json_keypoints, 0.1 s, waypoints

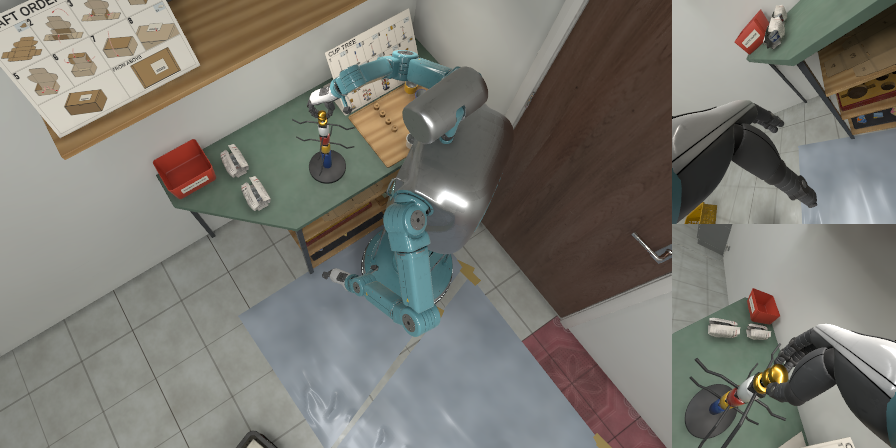R 474 -69 1175, 1 2 -100, 96 27 1, 25, tips 15 26 124, 24 66 125, 7 65 125. L 189 360 800, 0 0 -100, -100 0 0, 96, tips 15 12 123, 21 -106 124, 4 -106 125. Base. Camera -52 740 2586, 19 -31 -93, -89 -46 -3
{"right": {"points": [473.1, -71.8, 1295.4, 452.6, -75.2, 1175.2, 495.7, -63.3, 1175.8], "thumb": [15.2, 25.7, 124.4], "index": [24.4, 65.6, 125.1], "middle": [6.6, 65.1, 125.0]}, "left": {"points": [189.2, 359.8, 920.4, 131.0, 359.8, 800.5, 247.0, 359.9, 800.3], "thumb": [15.2, 12.0, 123.1], "index": [21.2, -105.7, 124.2], "middle": [4.1, -106.2, 125.3]}, "base": [0.0, 0.0, 0.000]}

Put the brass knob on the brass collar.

{"right": {"points": [474.0, -69.7, 1292.8, 459.0, -73.1, 1172.9, 488.6, -65.2, 1172.8], "thumb": [17.1, 41.7, 119.8], "index": [22.7, 58.3, 123.5], "middle": [6.2, 58.2, 122.4]}, "left": {"points": [189.1, 359.6, 920.6, 130.9, 359.6, 800.7, 246.9, 359.7, 800.5], "index": [21.2, -105.6, 124.3], "middle": [4.1, -106.1, 125.3]}, "base": [-0.7, 0.3, 0.000]}
